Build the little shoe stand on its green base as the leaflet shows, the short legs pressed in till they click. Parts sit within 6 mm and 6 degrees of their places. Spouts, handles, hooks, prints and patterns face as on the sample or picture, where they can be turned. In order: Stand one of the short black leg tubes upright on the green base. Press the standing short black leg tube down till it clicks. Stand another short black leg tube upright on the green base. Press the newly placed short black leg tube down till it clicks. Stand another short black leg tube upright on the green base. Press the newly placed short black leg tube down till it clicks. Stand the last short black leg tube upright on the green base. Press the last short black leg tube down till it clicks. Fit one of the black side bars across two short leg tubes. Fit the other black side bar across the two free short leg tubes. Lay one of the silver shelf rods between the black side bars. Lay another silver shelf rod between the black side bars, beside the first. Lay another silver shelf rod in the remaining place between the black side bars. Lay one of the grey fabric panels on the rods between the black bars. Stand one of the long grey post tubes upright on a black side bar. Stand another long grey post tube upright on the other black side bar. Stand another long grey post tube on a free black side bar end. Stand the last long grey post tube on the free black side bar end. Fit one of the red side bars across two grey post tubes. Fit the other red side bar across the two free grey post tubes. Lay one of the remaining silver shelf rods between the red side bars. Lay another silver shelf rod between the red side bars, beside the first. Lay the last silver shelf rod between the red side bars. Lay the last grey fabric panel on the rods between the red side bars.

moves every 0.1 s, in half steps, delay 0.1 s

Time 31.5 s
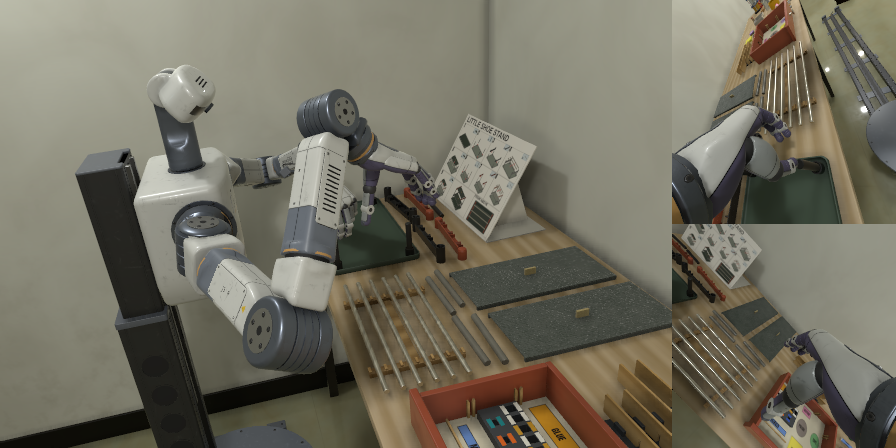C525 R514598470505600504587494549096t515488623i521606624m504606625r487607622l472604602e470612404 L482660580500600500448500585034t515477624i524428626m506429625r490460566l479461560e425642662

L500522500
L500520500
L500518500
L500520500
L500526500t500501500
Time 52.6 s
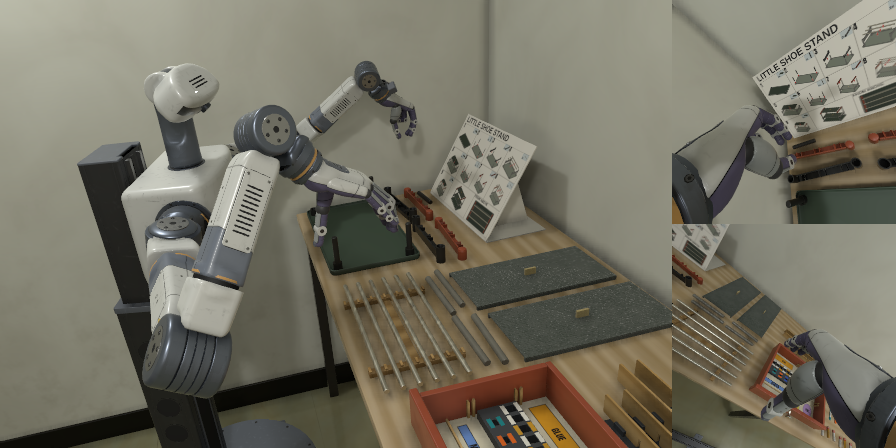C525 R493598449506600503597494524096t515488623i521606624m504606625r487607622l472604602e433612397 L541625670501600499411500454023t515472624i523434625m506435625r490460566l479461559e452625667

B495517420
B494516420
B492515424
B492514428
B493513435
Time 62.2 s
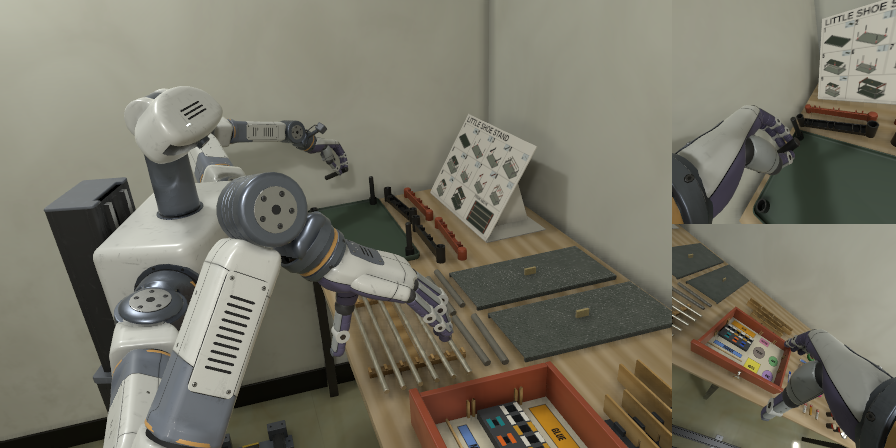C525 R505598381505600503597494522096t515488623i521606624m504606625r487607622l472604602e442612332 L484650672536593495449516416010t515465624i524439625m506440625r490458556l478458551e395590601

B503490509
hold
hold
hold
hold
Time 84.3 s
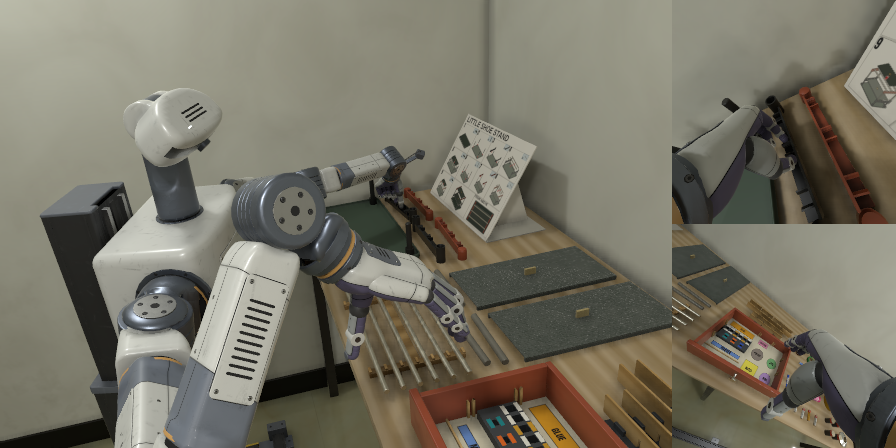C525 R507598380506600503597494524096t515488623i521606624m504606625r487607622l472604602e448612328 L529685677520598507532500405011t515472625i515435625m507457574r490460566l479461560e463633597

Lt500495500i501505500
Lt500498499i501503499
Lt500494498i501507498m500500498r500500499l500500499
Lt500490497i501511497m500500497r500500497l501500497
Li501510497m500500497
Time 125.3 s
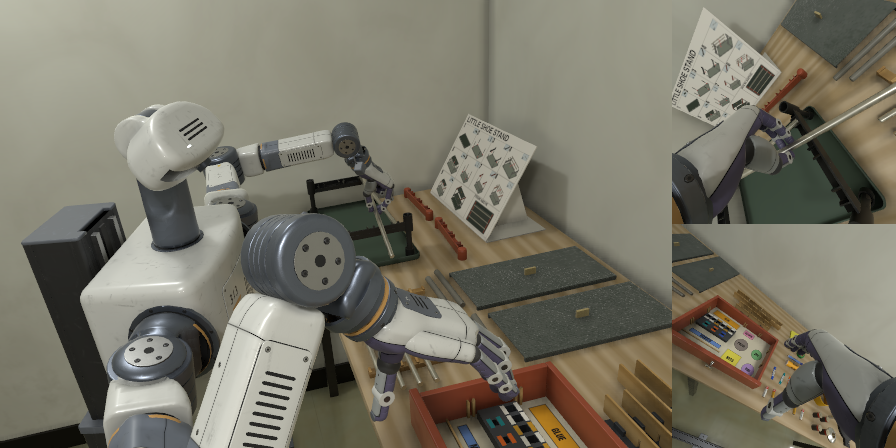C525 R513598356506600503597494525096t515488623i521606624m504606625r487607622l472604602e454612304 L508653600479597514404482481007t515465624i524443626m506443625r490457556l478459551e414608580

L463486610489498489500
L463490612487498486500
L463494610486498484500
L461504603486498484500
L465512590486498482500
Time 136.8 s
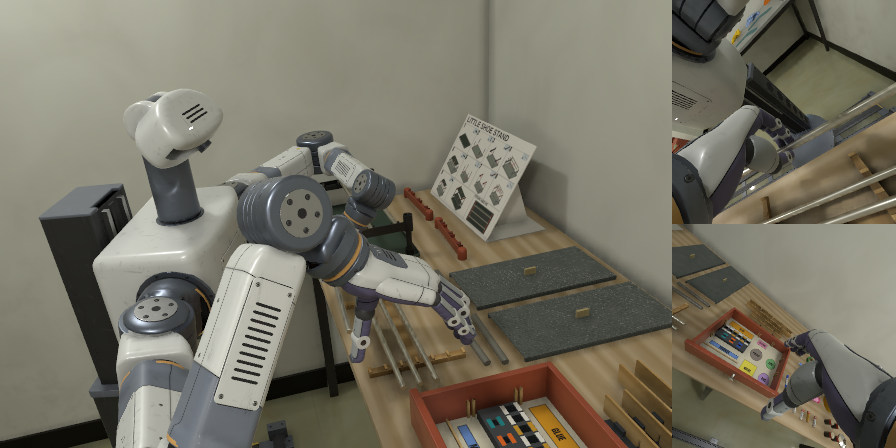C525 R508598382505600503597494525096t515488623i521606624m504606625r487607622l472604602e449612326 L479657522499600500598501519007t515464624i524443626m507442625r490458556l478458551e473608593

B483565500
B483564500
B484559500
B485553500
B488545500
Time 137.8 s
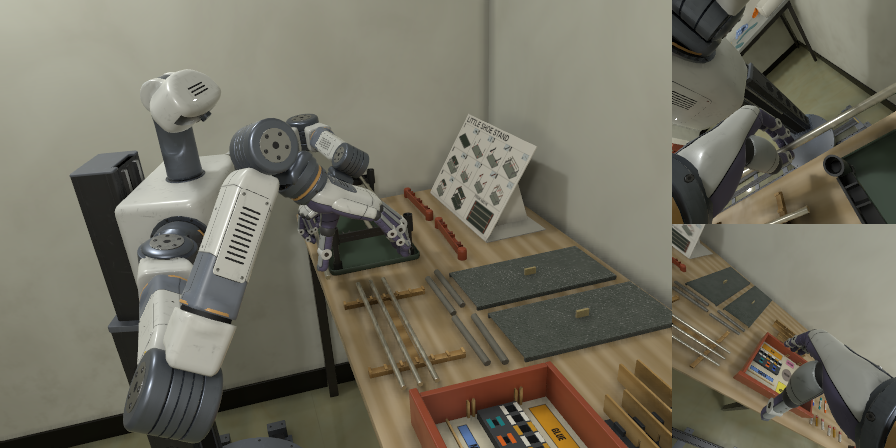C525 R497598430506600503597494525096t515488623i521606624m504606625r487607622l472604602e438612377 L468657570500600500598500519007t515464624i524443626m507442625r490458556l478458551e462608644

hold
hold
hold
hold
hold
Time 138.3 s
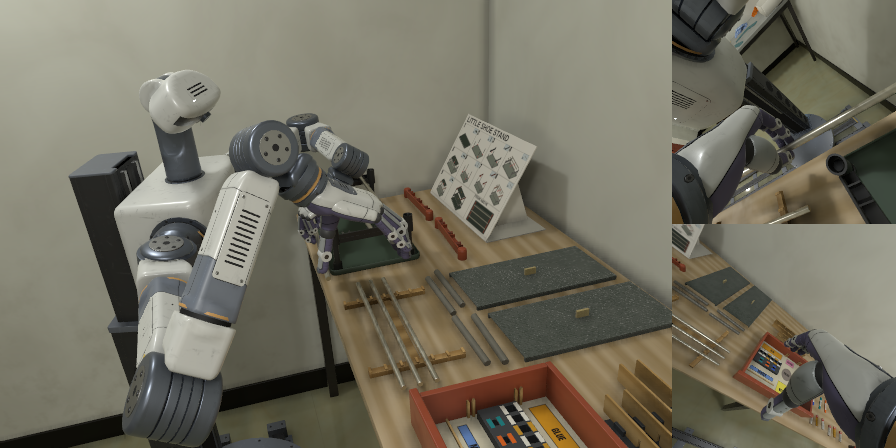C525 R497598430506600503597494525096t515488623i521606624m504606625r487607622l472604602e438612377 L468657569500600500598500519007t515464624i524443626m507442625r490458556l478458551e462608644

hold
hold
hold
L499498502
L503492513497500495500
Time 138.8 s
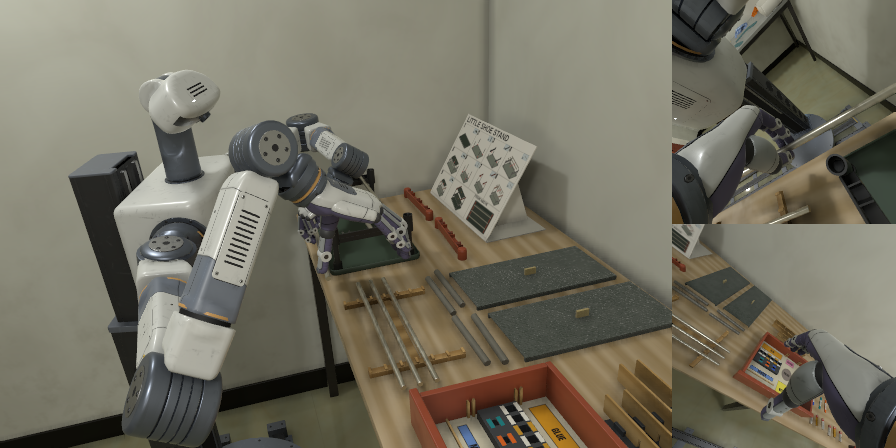C525 R497598429506600503597494525096t515488623i521606624m504606625r487607622l472604602e438612377 L468657569500600500598500519007t515464624i524443626m507442625r490458556l478458551e462608644

L505484526495500488500
L508482546491498479500
L509482558491498473500
L511486574490496468500
L513488587489496466500
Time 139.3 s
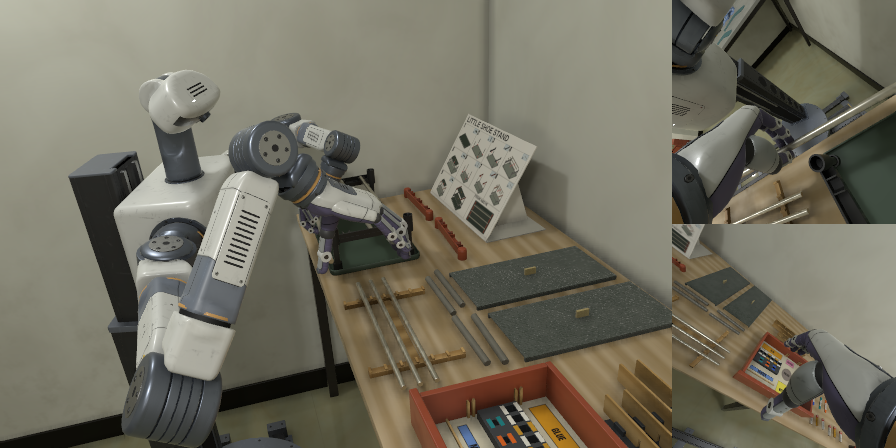C525 R497598429506600503597494525096t515488623i521606624m504606625r487607622l472604602e438612377 L471654579515599495597486521007t515464624i524443626m507442625r490458556l478458551e450608650

L512490599491496466500
L511490605493496467500
L511492609496494470500
L511496609501494473500e390524494
L510500608506496479500e413524491
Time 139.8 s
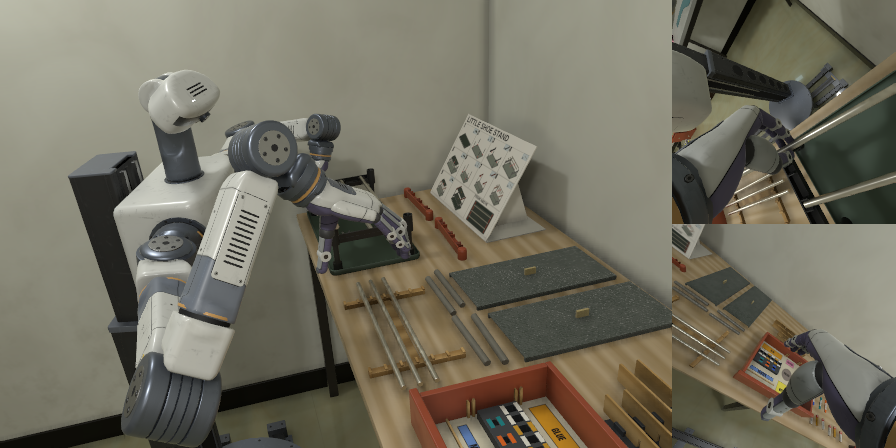C525 R497598429506600503597494525096t515488623i521606624m504606625r487607622l472604602e438612377 L475651606544589490588460527007t515464624i524443626m507442625r490458556l478458551e410613655

L508502608511496484500e432518490
L504506607517496490500e451510491
L502510600521496498500
L501516581526498503500
L500518560527500507500e499478502
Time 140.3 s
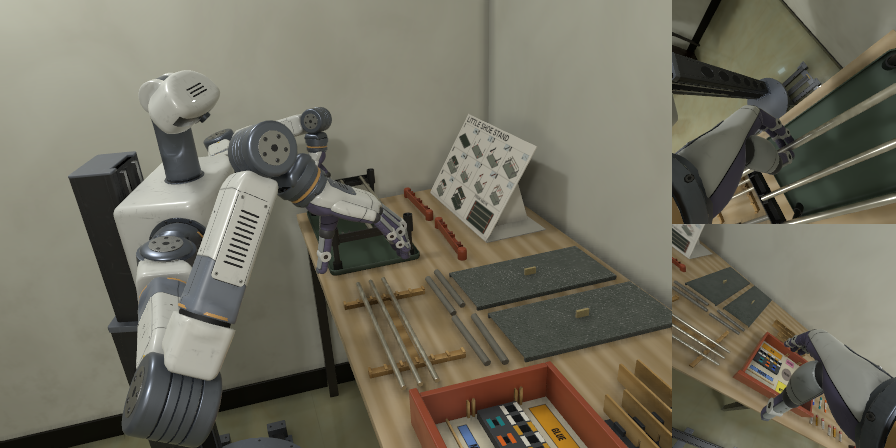C525 R497598429506600503597494525096t515488623i521606624m504606625r487607622l472604602e438612377 L475652630551586501584451524007t515464624i524443626m507442625r490458556l478458551e399616653

L501520534523500508500
L502518515517500507500
L503512505
L500506500504500501500
L500502500502500501500
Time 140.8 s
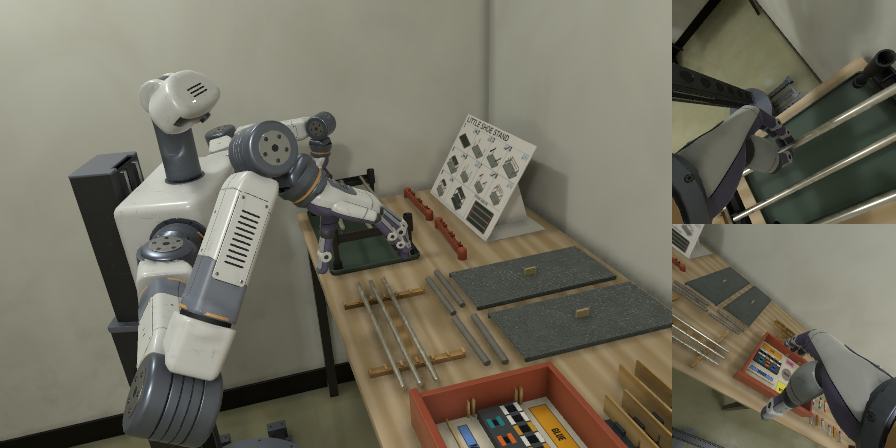C525 R497598429506600503597494525096t515488623i521606624m504606625r487607622l472604602e438612377 L475656637546588513586452516007t515464624i524443626m507442625r490458556l478458551e400613654

hold
hold
L501506498496496499500t501489497i499508497m499506497r499499499
L500514500494492498500
L498520499
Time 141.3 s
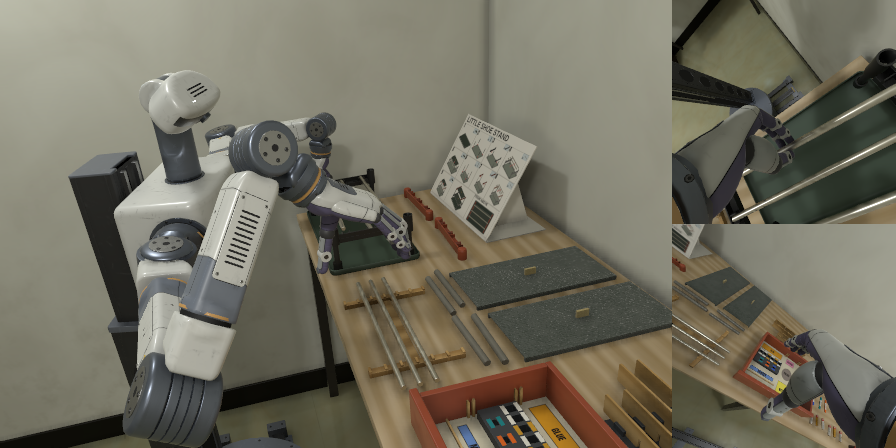C525 R497598429506600503597494525096t515488623i521606624m504606625r487607622l472604602e438612377 L475658637546588513586452519007t514465624i524444625m506442625r490457556l478458551e400613654

L498522499
L501518496498500499500
L502512492
L502512494496500501500
L501514496494500500500
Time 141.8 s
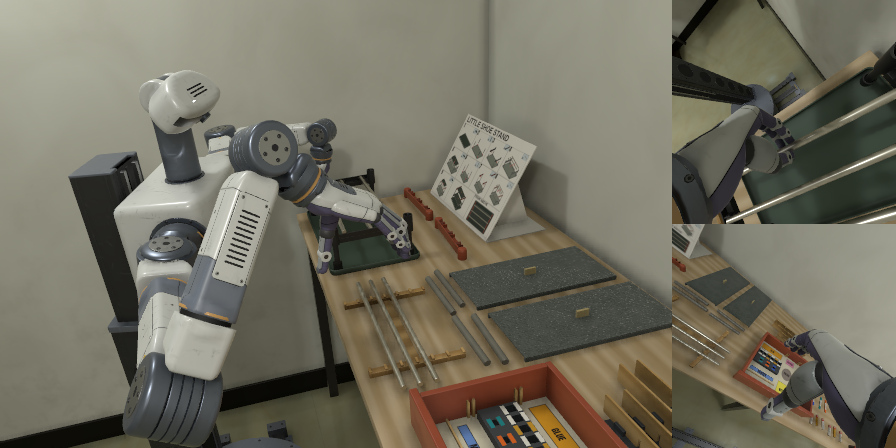C525 R497598430506600503597494525096t515488623i521606624m504606625r487607622l472604602e438612377 L475662636546588513585452521007t515465625i525444625m506442625r489457556l478458551e399612654

L501514498494500498500
L501514498496500499500m500504499
hold
hold
hold
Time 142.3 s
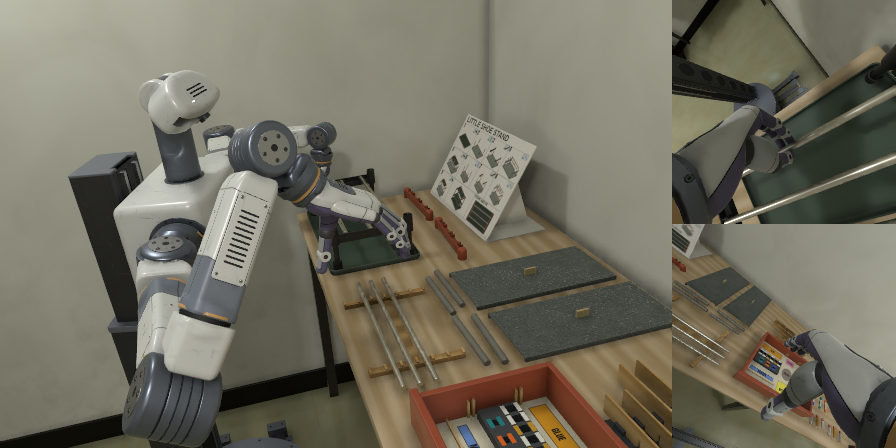C525 R497598429506600503597494525096t515488623i521606624m504606625r487607622l472604602e438612377 L475665636547588510585452523007t515465625i525444625m506443625r489457556l478458551e398612653

L501500498
hold
Lt500493498i499503499m500502499
Lt500499500i500499500m500499500
L501498498t500502500i500498500m500498500
L501496498t500504500i500496500m500496500
L501490498t500508500i500491500m500491500r500501502l500501501
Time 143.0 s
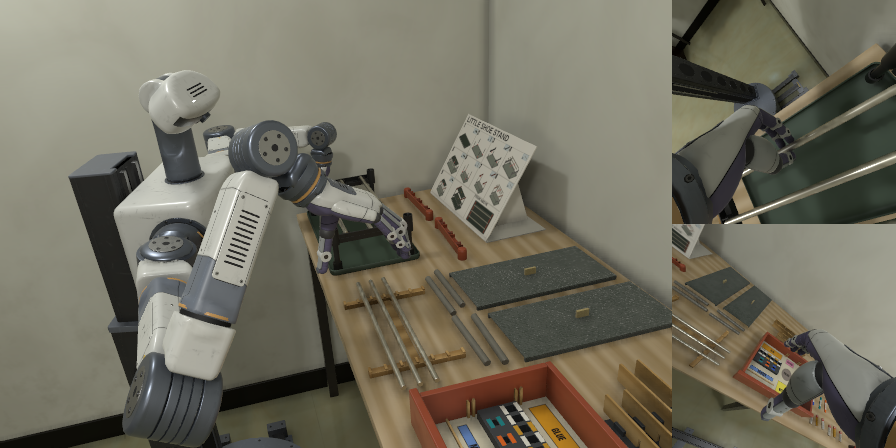C525 R497598429506600503597494525096t515488623i521606624m504606625r487607622l472604602e438612377 L475664636547588510585452523012t515468625i525441625m506440625r489457556l478458551e398612653

L500480500t500506499m500493500r501503503l501503503
L502470501498498499500i499495500m500496500r500502506l501502505
L504466499494492498500r500501504
L514466495490482497500t500499500l500500502
L528470489487470496500t500499500r500500502l500499503
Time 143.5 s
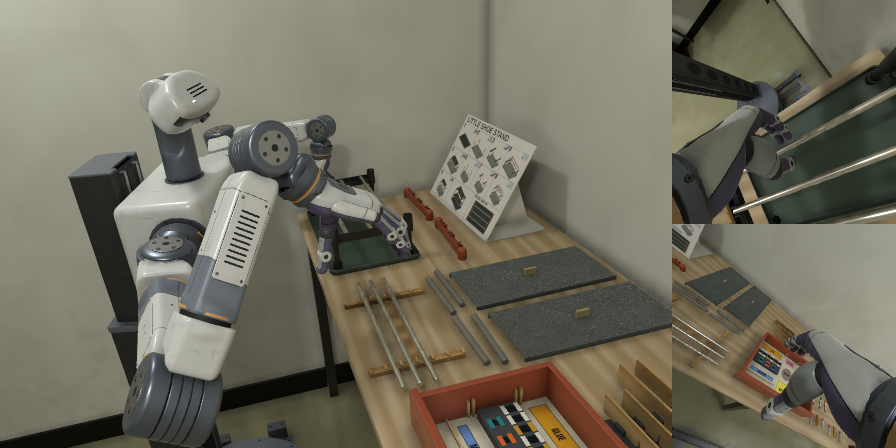C525 R497598429506600503597494525096t515488623i521606624m504606625r487607622l472604602e438612377 L476658636547588509584452527025t515473624i524434625m506434625r490459561l478461555e399612653

L550474483480462497500r500500502
L570480478476454496500r500500502
L587484476474450497500r500500502l500500501
L598490477476448497500r500500502
L609494480475448499500r500500502
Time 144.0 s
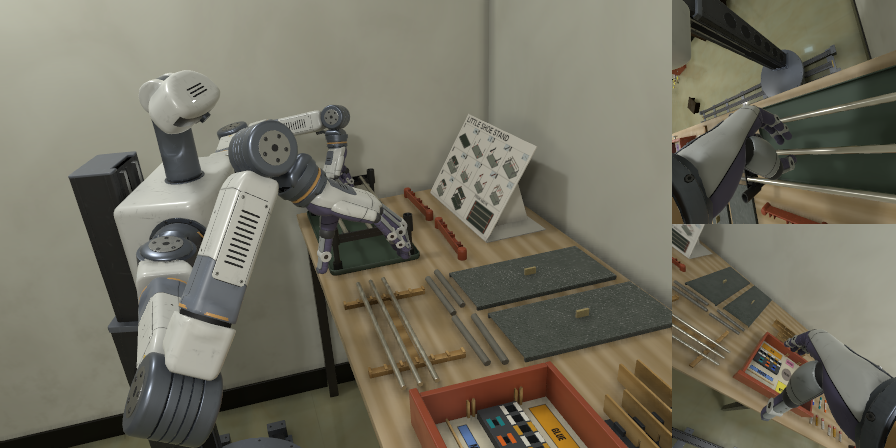C525 R497598429506600503597494525096t515488623i521606624m504606625r487607622l472604602e438612377 L494653631545588511563460566024t515473624i524434625m506434625r490460564l478460558e413612656

L616498484475448501500r500500502l501500501
L622504488477448502500
L625508491478448504500l501501501
Re501500498 L627512498480448505500e596494483
Re501500498 L632516503479446507500e600492476
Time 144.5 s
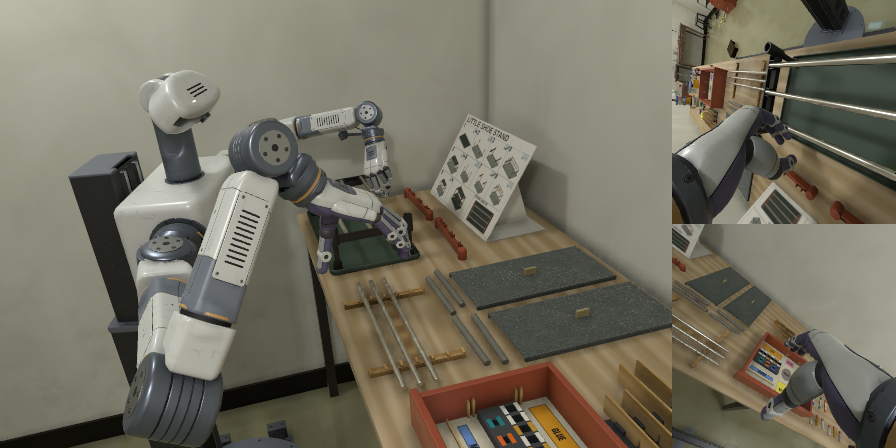C525 R497598429506600503597494525096t515488623i521606624m504606625r487607622l472604602e438612377 L524654628537592511528477593024t515473624i524434625m506434625r490460566l479461560e437611654

L628522508483446508500e598496467
L619526512487448509500e593502463
L595522516492456508500e574504466
Re494496498 L570516515494462507500e554502471
L542510512496474505500e534498480
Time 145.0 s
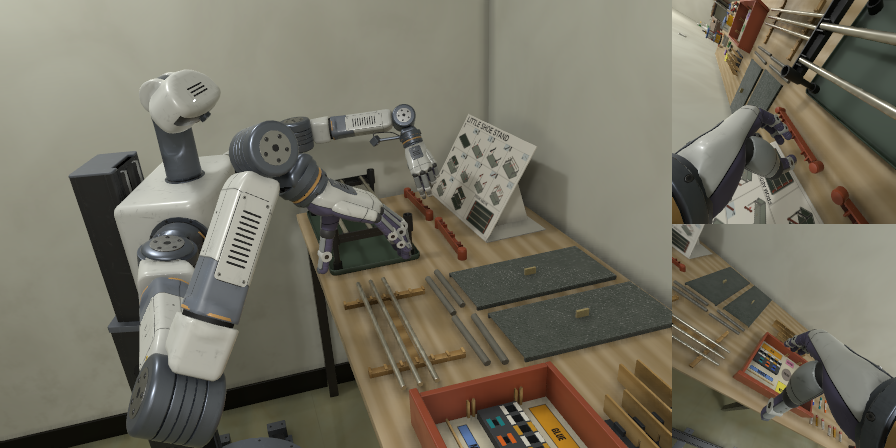C525 R498598429505600503597494525096t515488623i521606624m504606625r487607622l472604602e439612377 L549659631524596513489489599024t515473624i524434625m506434625r490460566l479461560e458611646

L517504505499486502500e514500494
L503500503
hold
hold
B501499499
B502493494
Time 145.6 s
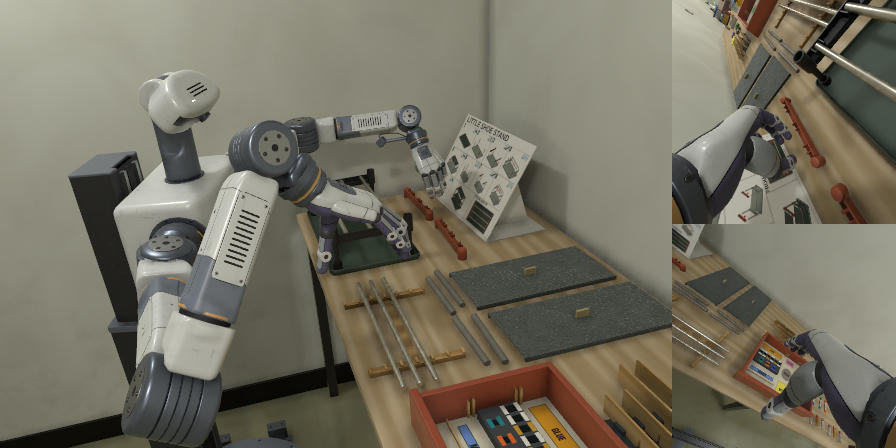C525 R497598429506600503597494525096t515488623i521606624m504606625r487607622l472604602e438612377 L552659632523596514483489598024t515473624i524434625m506434625r490460566l479461560e460611645

B505481485
B509466475
B513454465
B517446459
B520442455
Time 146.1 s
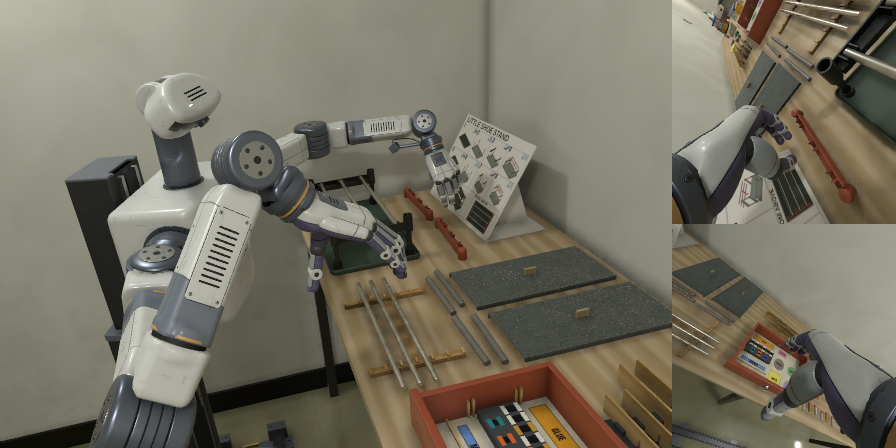C525 R494597411506600502598494518096t515488623i521606624m504606625r487607622l472604602e431612362 L562660610524596512490490599024t515473624i524434625m506434625r490460566l479461560e471611628

L500500500500500500500 B522443455
B522447457
B520454462
B518464470
B513478481
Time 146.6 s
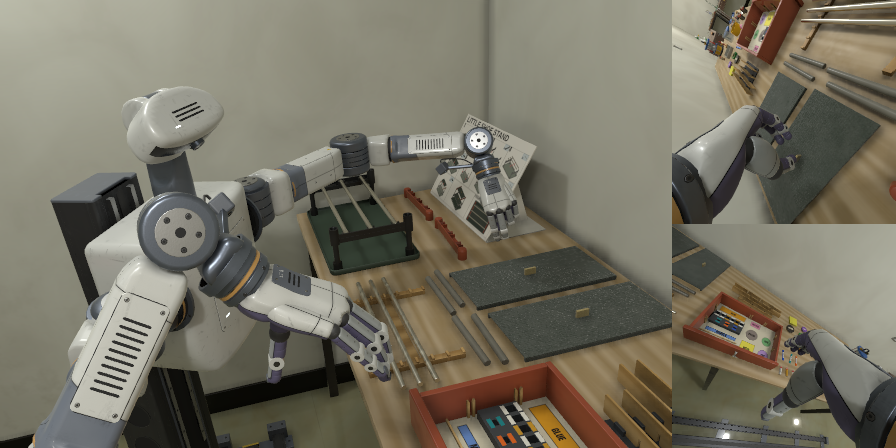C525 R485598366506600502600494502096t515488623i521606624m504606625r487607622l472604602e415612329 L583659552525596509506489599024t515473624i524434625m506434625r490460566l479461560e497611586

L502504509 B506490491
hold
hold
hold
hold
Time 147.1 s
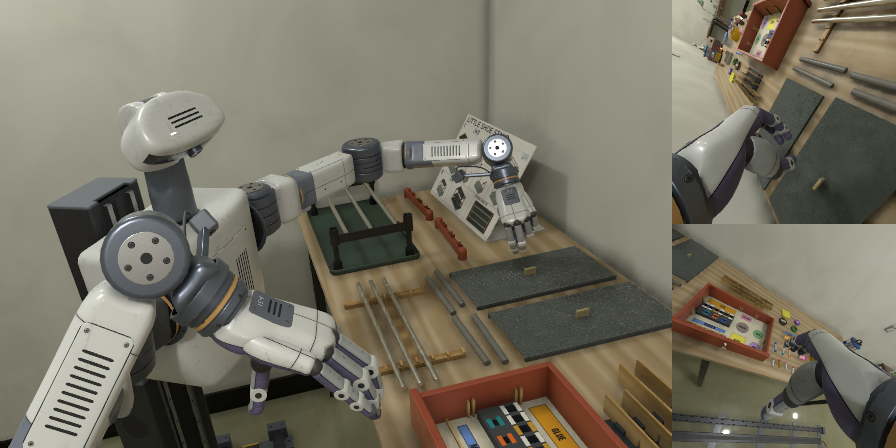C525 R483598358506600501600494499096t515488623i521606624m504606625r487607622l472604602e412612322 L587660540525596508509490599024t515473624i524434625m506434625r490460566l479461560e502611576

hold
hold
hold
L511516513498492501500
L526532526495484503500
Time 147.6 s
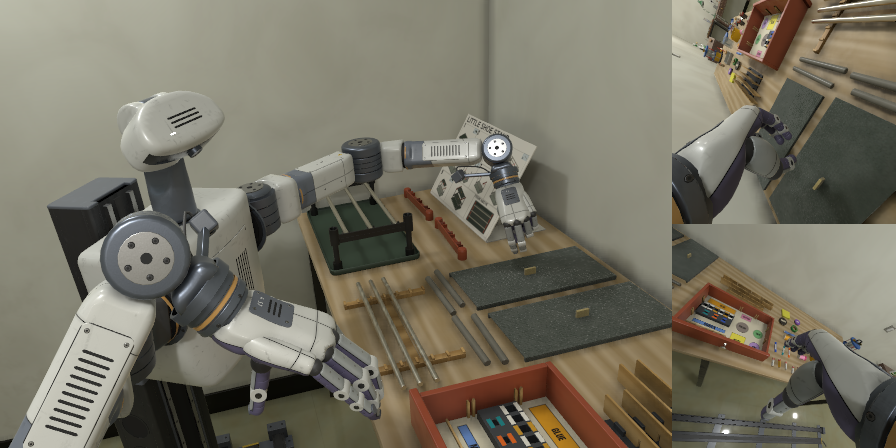C525 R483598358506600501600494499096t515488623i521606624m504606625r487607622l472604602e412612322 L587659540526596508509490599024t515473624i524434625m506434625r490460566l479461560e502611576

L539548540493478504500
L545554548491474502500
L544556550491472502500
L539552546491472502500
L532542534493478502500
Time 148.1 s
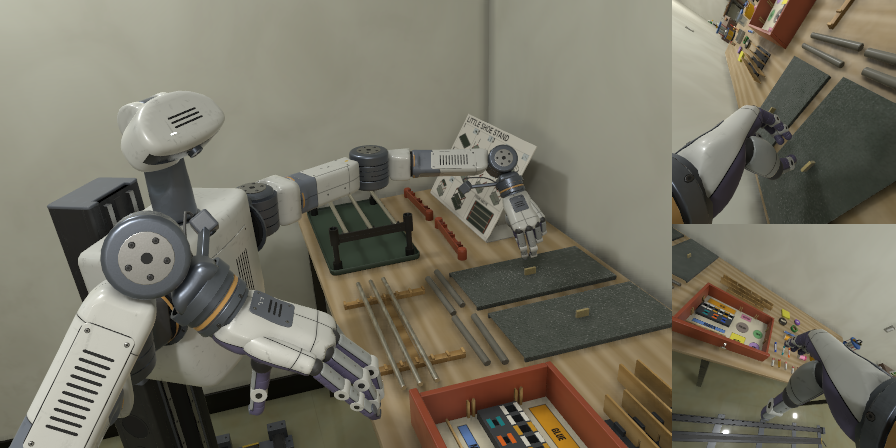C525 R483598358506600501600494499096t515488623i521606624m504606625r487607622l472604602e412612322 L597672550521598506489497599024t515473624i524434625m506434625r490460566l479461560e508617570

L522536525496482501500
L511522511498490499500
hold
hold
hold
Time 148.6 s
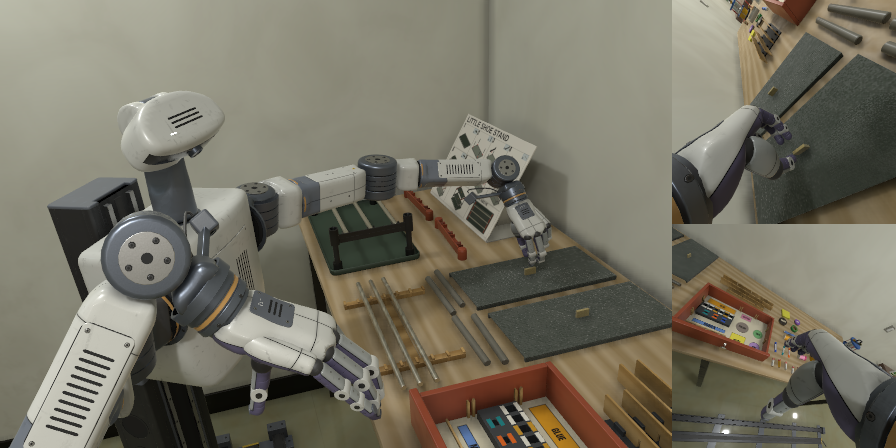C525 R483598358506600501600494499096t515488623i521606624m504606625r487607622l472604602e412612322 L601678554520598505478500598024t515473624i524434625m506434625r490460566l479461560e510620567

L500500500
L500510500
L500526500498500499500
L500536500
L500536500
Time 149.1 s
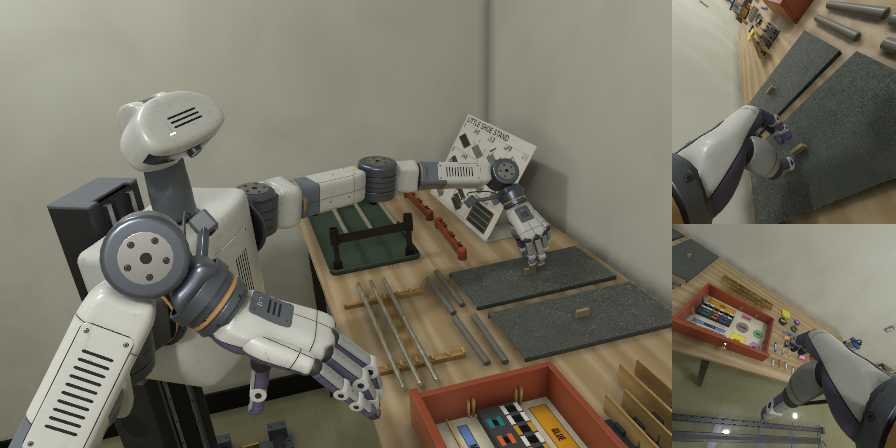C525 R483598358506600501600494499096t515488623i521606624m504606625r487607622l472604602e412612322 L601681554521598504478500598024t515473624i524434625m506434625r490460566l479461560e510621567

L500532500
L501522498
L500514500
hold
hold
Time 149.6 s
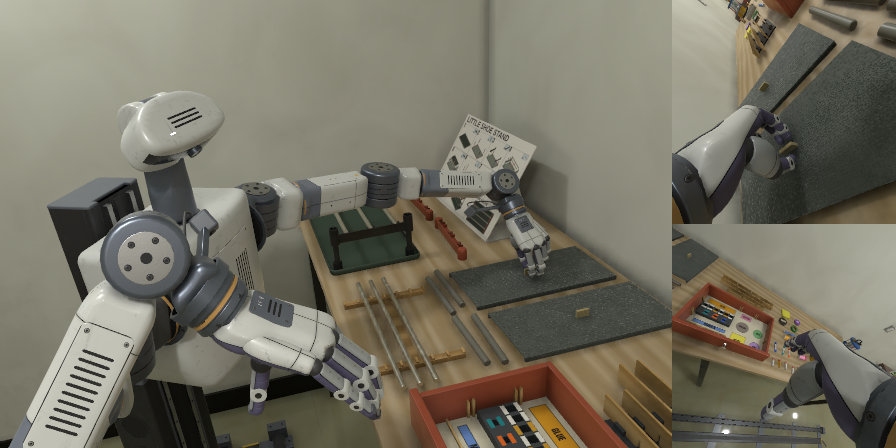C525 R483598358506600501600494499096t515488623i521606624m504606625r487607622l472604602e412612322 L601687554521598504478500598024t515473624i524434625m506434625r490460566l479461560e511624565

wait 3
L500502500
hold
hold
Lt500496500i500505500m500504500
hold
Li500506500m500504500
Lt500497500i500506500m500504500
Lt500497500i500506499m500504500
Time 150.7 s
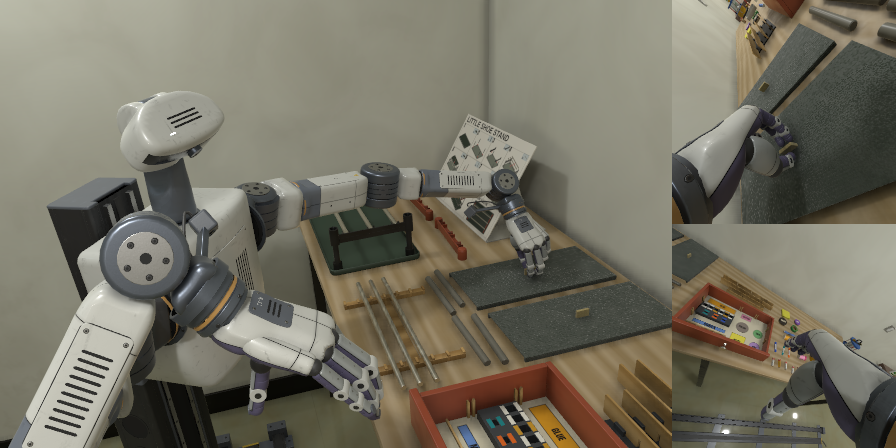C525 R483598358506600501600494499096t515488623i521606624m504606625r487607622l472604602e412612322 L601687554521598504478501598016t515469624i524438626m506438625r490460566l479461560e511624565

Lt500497500i500506499m500504500
Lt500497500i500506500m500504500
Lt500497500m500504500
Lt499496500i500499500m500505500
Lm500505500
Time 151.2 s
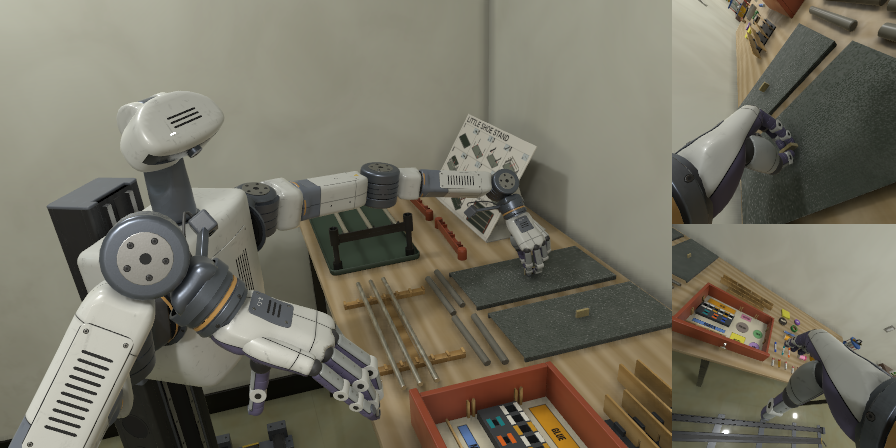C525 R483598358506600501600494499096t515488623i521606624m504606625r487607622l472604602e412612322 L601686554521598504478501598005t516465624i524446626m506444625r490460566l479461560e511624565

Lt500501500m500502500
Lt502481493i497513496m499509495r500500498l500500499
L501502502t505462479i495523490m498518488r500500497l500500497
Lt509451465i493528485m498525482l501500497
L500496500m498524483r500500497
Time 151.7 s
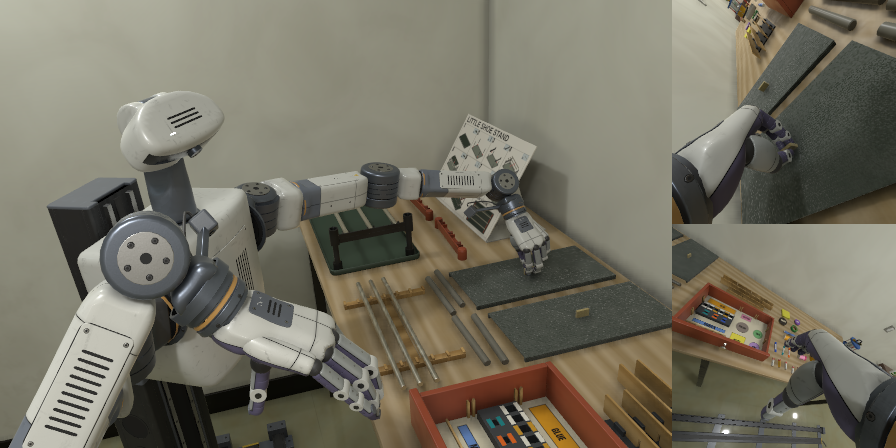C525 R483598358506600501600494499096t515488623i521606624m504606625r487607622l472604602e412612322 L601687555521598504478500598000t515462624i523447625m507447624r490460564l479461558e511624565

L501484498t508452465i493527485r500500497l501499497
L500468500e497478510
L499452502502498501500t508453466r500500497l500500498
L495434503502494501500i492528484r500500497l500500498
L488418505503490503500
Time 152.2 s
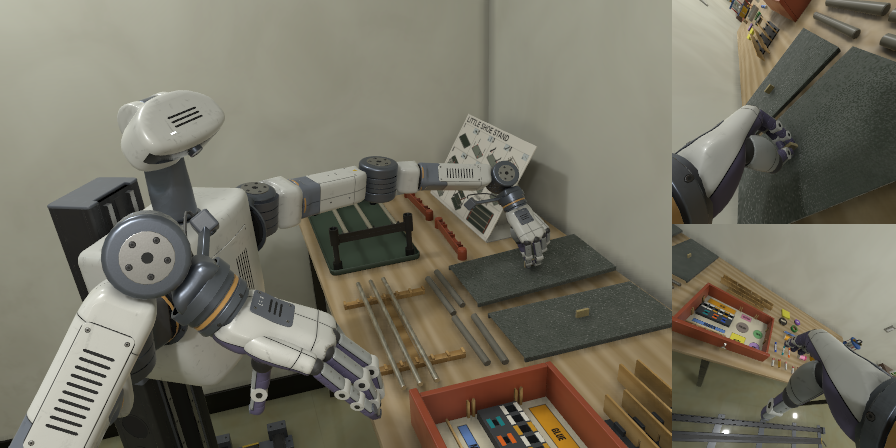C525 R483598358506600501600494499096t515488623i521606624m504606625r487607622l472604602e412611322 L600678555520598505477500597000t515461623i524447626m506447624r490460560l479460554e509619568

L478406513505486504500
L463398521505480504500r500499498l500499498
L448400529507476504500
L435406540507472506500
L427420546507470506500r500499499l500499499
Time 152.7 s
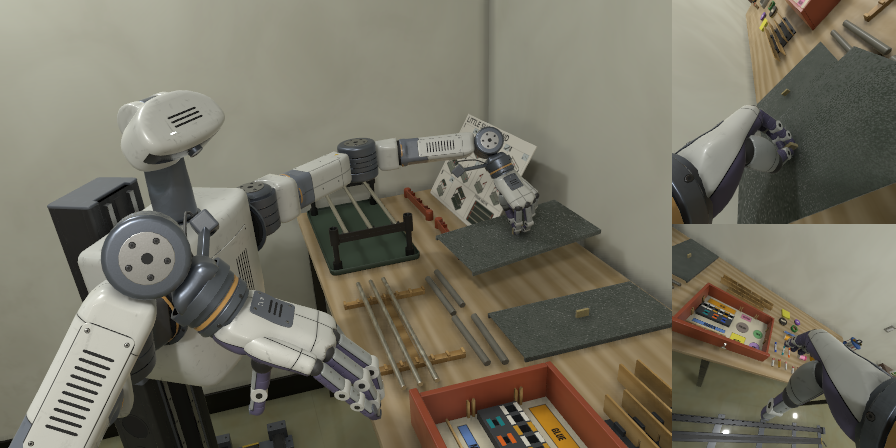C525 R483598358506600501600494499096t515488623i521606624m504606625r487607622l472604602e412611322 L590655561515598514460493592000t515461623i524447626m506447624r490459557l478459551e496610581

L421430553507468504500
L416442556508470502500
L411448560508470502500i492528483r499498499
L410458562506468502500
L410464564506468502500
